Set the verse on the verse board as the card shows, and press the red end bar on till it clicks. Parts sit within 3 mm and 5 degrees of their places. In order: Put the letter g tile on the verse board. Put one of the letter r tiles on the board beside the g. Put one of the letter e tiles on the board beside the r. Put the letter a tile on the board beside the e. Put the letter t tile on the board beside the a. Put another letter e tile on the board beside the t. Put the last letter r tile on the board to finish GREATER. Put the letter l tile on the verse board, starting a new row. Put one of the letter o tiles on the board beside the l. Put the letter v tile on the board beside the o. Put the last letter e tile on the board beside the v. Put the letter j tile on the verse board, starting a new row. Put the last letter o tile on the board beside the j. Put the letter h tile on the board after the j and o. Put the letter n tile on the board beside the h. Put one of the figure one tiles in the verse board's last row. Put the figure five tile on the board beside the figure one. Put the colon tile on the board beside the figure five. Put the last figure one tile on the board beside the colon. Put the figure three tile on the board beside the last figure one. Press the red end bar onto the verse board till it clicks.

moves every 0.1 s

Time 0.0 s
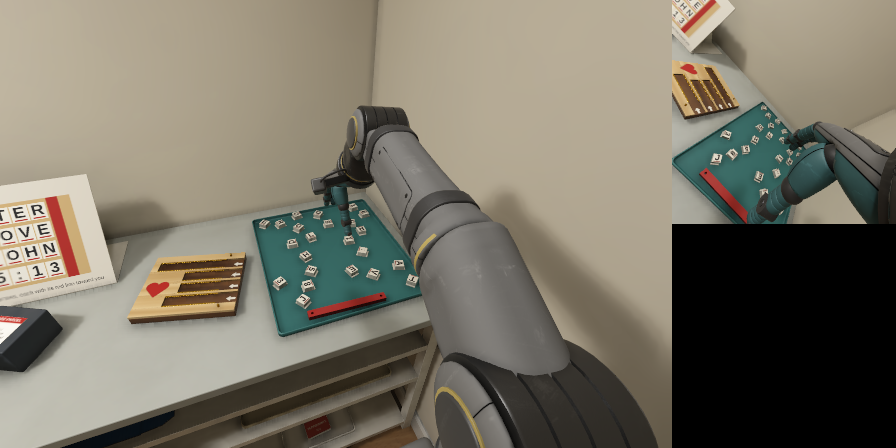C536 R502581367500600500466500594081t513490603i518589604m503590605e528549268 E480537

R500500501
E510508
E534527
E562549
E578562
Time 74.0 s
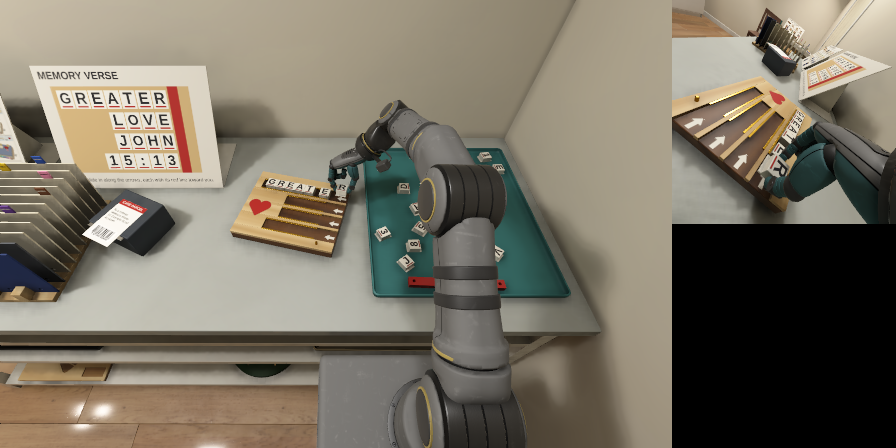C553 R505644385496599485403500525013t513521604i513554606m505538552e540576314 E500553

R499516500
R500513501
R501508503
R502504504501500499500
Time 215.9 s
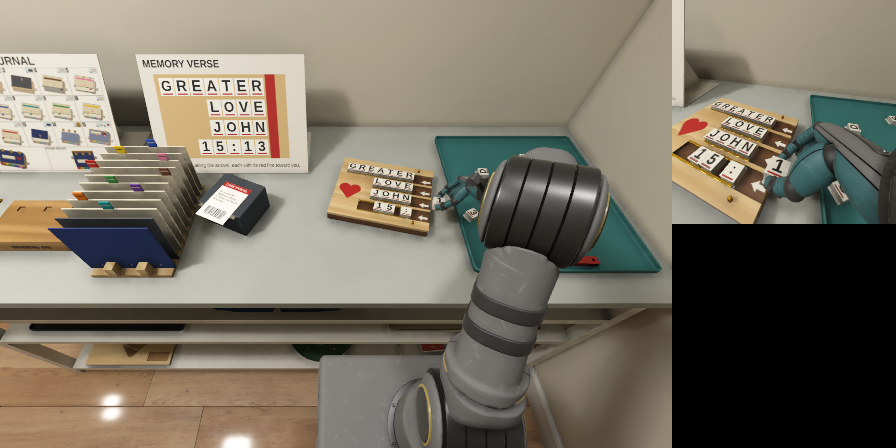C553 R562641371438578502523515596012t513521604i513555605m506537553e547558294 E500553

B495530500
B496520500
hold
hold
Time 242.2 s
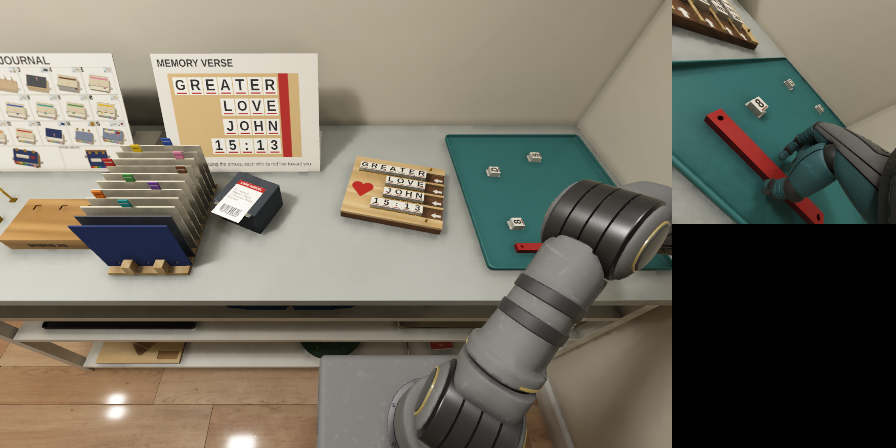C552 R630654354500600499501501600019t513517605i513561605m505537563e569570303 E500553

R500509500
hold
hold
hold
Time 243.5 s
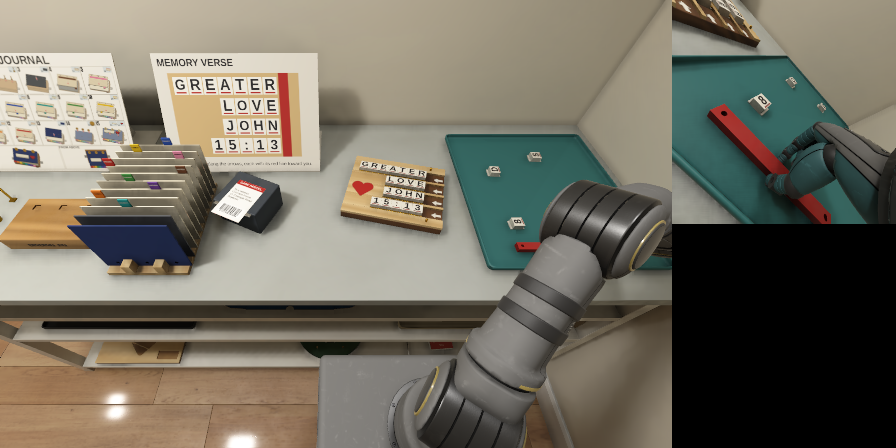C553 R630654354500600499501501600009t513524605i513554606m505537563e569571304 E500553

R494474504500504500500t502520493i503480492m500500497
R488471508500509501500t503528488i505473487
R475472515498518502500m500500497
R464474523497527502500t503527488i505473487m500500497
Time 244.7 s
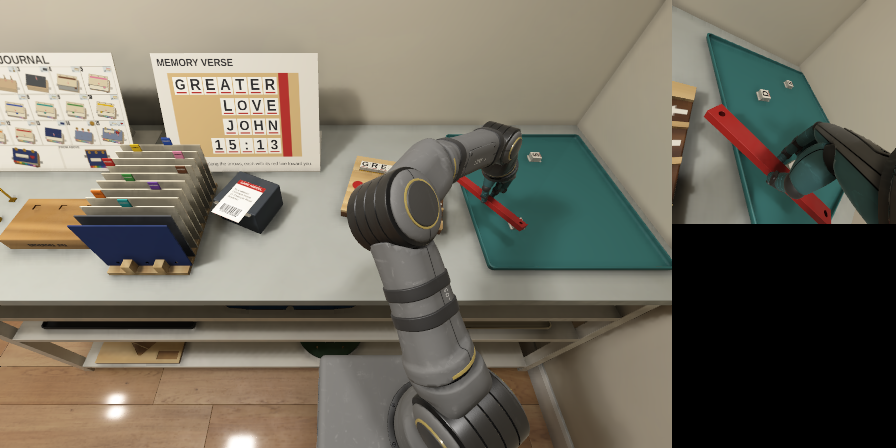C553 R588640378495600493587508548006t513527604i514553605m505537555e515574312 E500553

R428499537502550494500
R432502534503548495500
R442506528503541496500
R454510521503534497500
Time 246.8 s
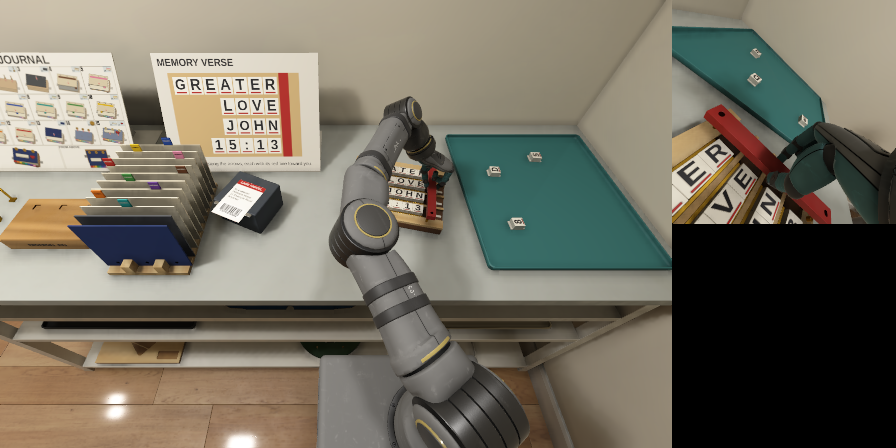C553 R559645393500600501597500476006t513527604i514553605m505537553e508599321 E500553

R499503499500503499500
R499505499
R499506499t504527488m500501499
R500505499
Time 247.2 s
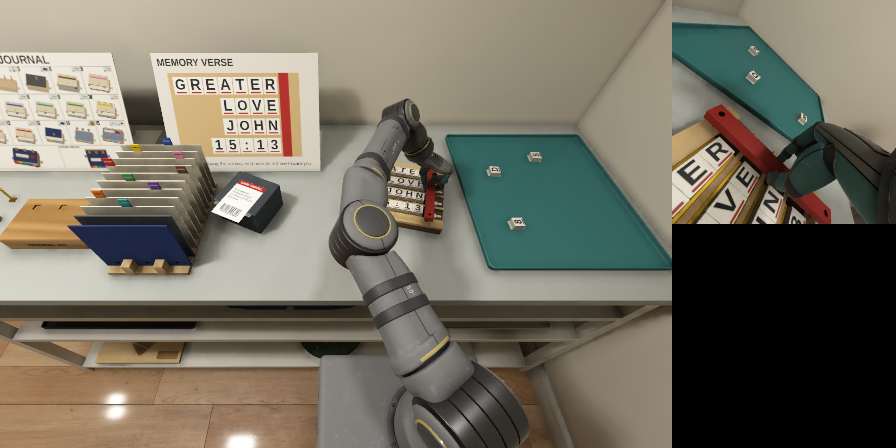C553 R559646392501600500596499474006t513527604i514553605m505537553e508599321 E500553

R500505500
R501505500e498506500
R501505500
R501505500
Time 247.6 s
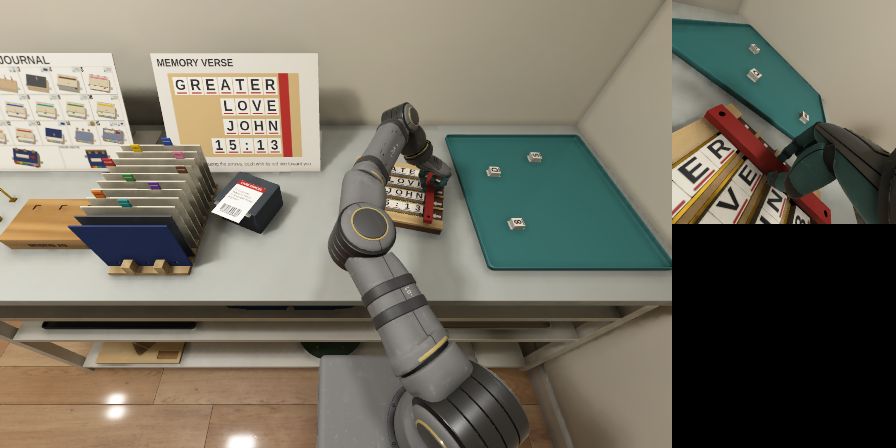C553 R559648392501600500596499474006t513527604i514553605m505538552e508601322 E500553

R500505500
R500504500
R500503500
hold
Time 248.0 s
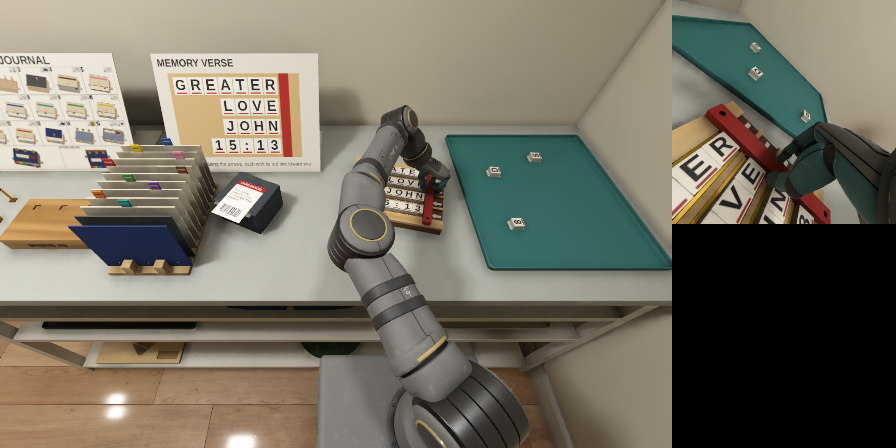C553 R558650392501600501596499474006t513527604i514553605m505538552e508602322 E500553

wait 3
R501502500
R501505500
R501507500
R501509500t505527488
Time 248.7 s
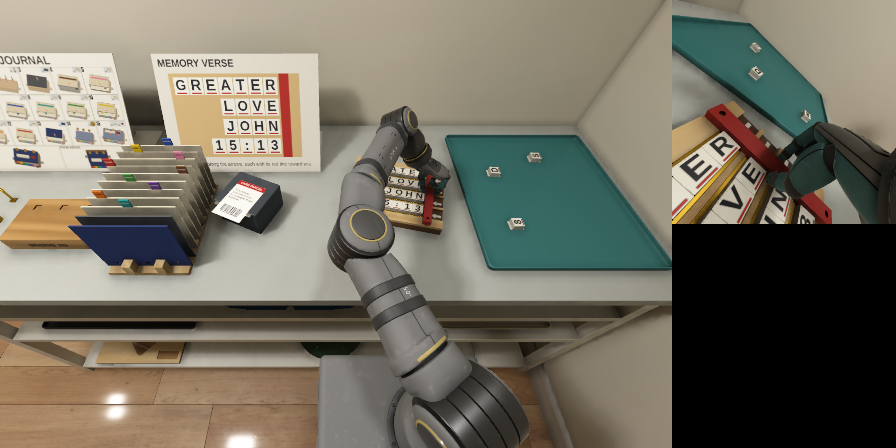C552 R559650392501600501596499474006t513527604i514553605m505538552e508602322 E500553

R501510500
R501511500
hold
hold
R500505500t502527488
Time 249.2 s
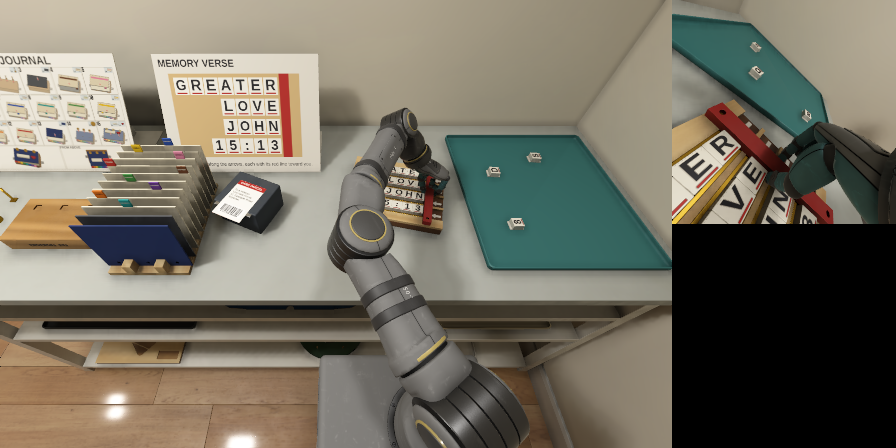C552 R559651393501600501596499474006t514526604i514552605m505538552e508603322 E500553

R500502500
R500499500
R500496500
R500495500
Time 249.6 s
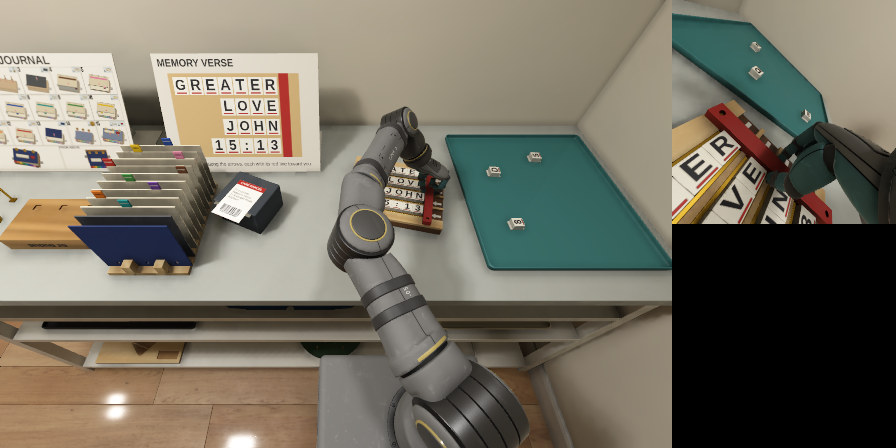C553 R558650392501600501596499474006t513527604i514553605m505538552e508602322 E500553

R500494500
hold
hold
hold
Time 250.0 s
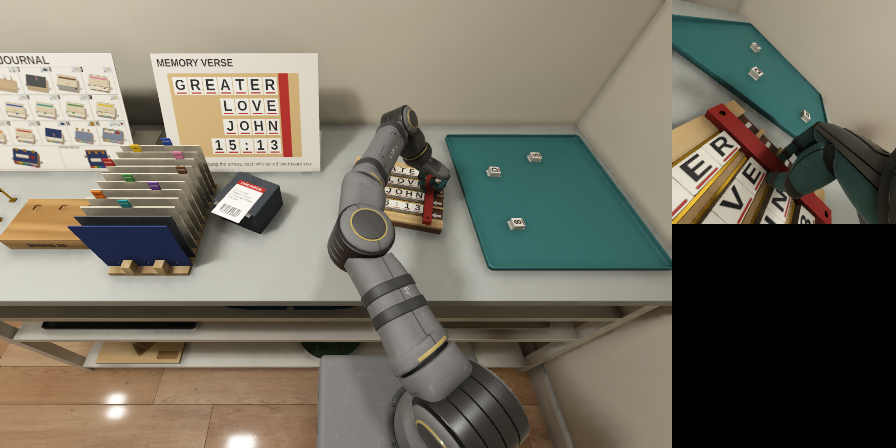C553 R558650392501600500596499474006t513526604i514553605m505538552e508602321 E500553

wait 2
R501499500t502514495i502485495
R501500500t501500500i500499500
R501501500t500499500i500501500
Rt500498500i500501500
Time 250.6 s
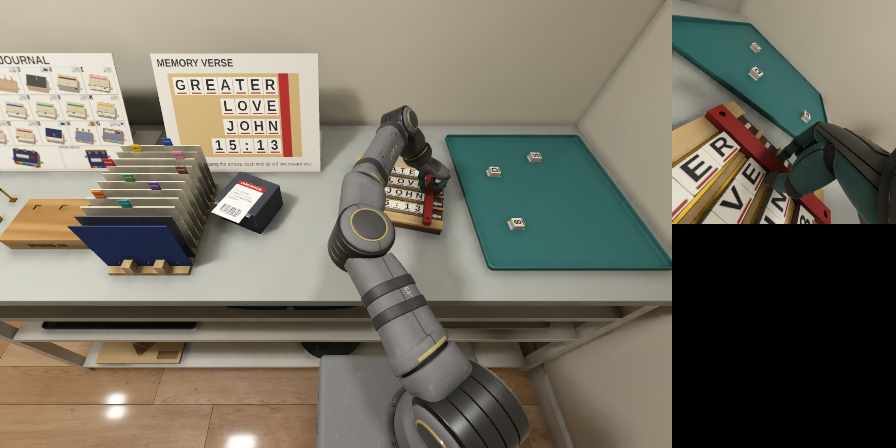C553 R558650392501600500596499474009t513525604i514554606m505538552e508602322 E500553

Rt500498500i500501500
R500498499t500498500i500502500
R500489499t500491500i500509500m500499504
R499479499500499500500t500486500i500515499m500498506
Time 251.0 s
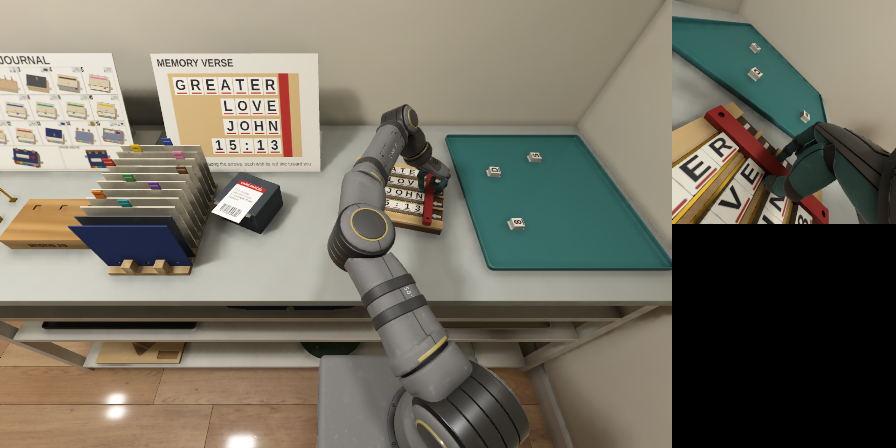C553 R558648392501600501596499474016t513520604i514560606m505537554e508602322 E500553

R495474498500497500500t499482500i499518499m500499507
R488475496500493500500t499481500i499518500m500500505
R475482491500486500500t500481500i499517500m500501504
R462489486500479500500t500483499i500514499m500500503e459487467
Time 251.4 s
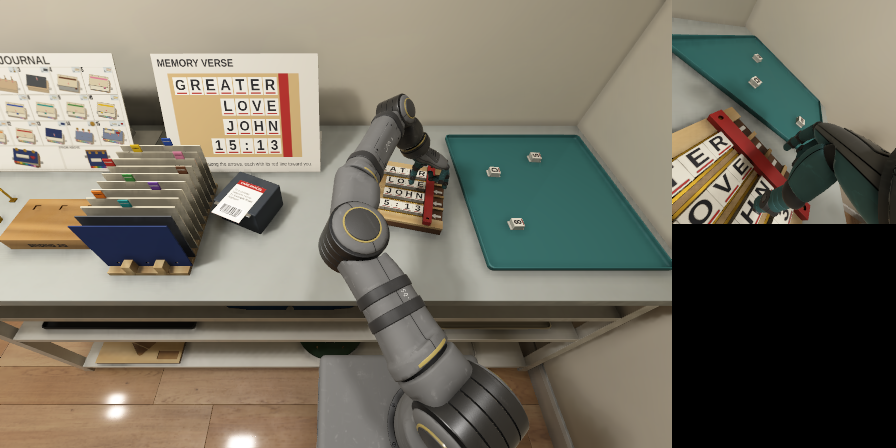C553 R554641391501600501598499482050t512497605i513583605m505537561e505597319 E500553

R448490480500472500500i500509498e451484455
R439486477500467500500e451481445
R435478475499465500500
R435471475499464500500
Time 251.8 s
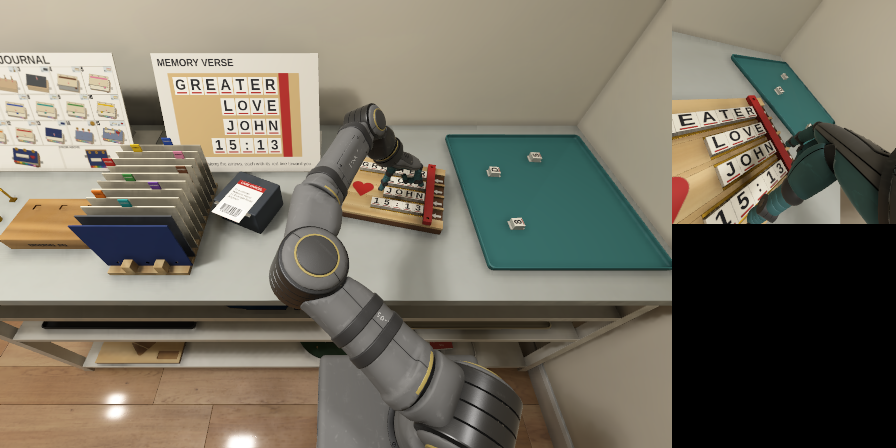C553 R535636384500600501598499517060t512490603i513587604m505536562e490591303 E500553

R435467476499464500500
R436465476499465500500
R438466477499466500500
R441467478499468500500
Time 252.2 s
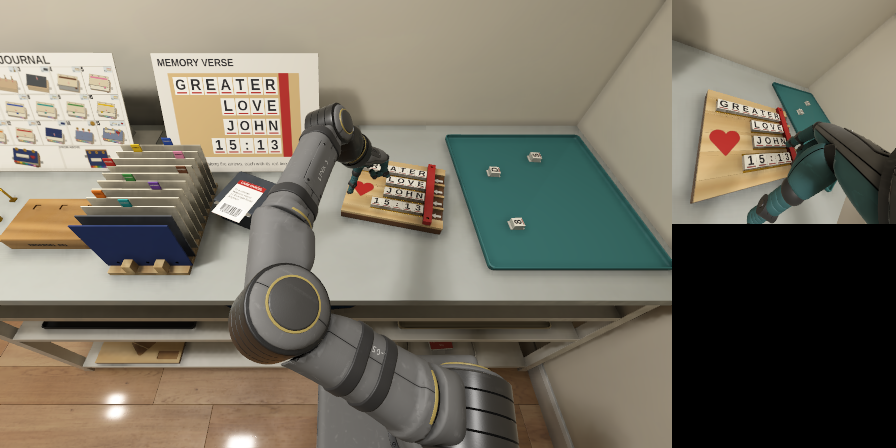C552 R515625377500600501585499553060t512490603i513587604m505536562e484582284 E500553

R449472482499472500500e501481461
R459477485499477500500e502486470
R472484490499484500500
R483490494499490501500
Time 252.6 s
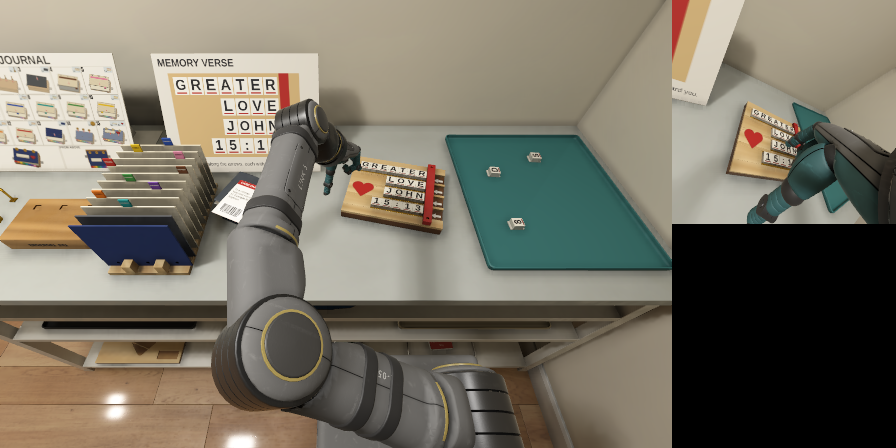C552 R502618372501600500569499572060t512490603i513587604m505536562e484576273 E500553

R492495497
R497497499
R499499500500499500500
hold
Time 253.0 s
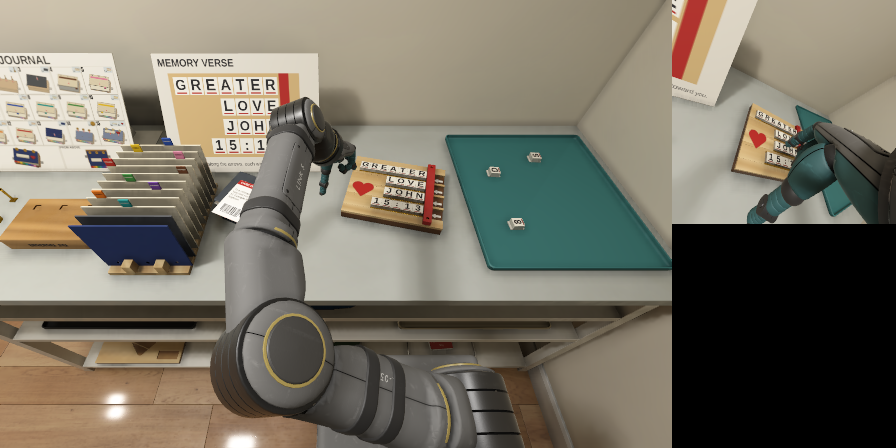C552 R500618371500600500567500574060t512490603i513587604m505536562e485576272 E500553

hold
hold
hold
hold
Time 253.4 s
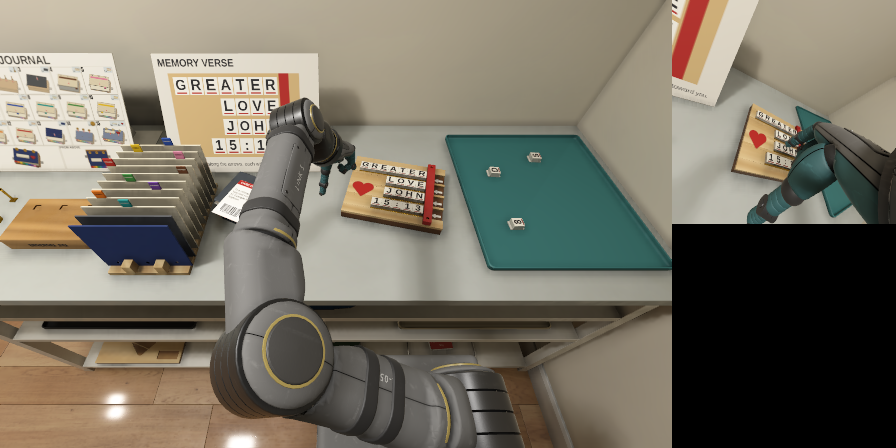C552 R500618371500600500567500574060t512490603i513587604m505536562e485576272 E500553

hold
hold
hold
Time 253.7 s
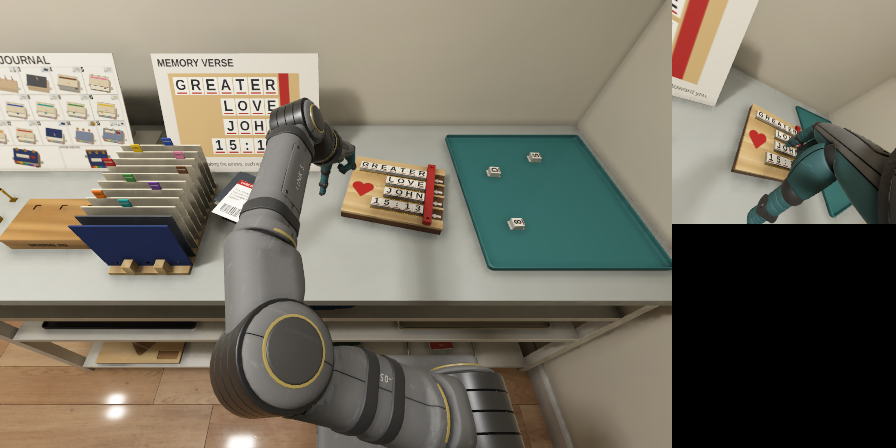C552 R500618371500600500567500574060t512490603i513587604m505536562e485576272 E500553

hold
hold
hold
hold
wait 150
done
